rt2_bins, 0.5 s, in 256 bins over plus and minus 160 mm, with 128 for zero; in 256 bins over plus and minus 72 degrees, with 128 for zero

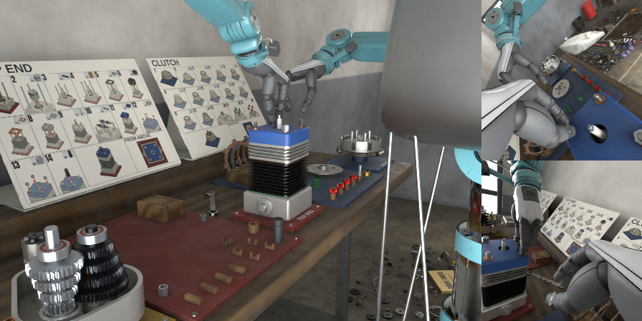R 515 -30 211, -32 39 -86, 52 84 19, 21, tips 15 29 125, 21 65 125, 4 65 125. L 454 90 201, 0 1 -100, -32 95 1, 0, tips 18 -39 124, 16 -58 125, 7 -44 66. Base. Camera -311 704 340, 80 -55 -23, -57 -82 -1

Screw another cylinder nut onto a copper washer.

0 128 128 128 128 128 128 200 128 128 128 128 128 128 128 128 128 129 128 128 127 128 40 254 128 129 128 128 128 128 128 127 127 128 128 128
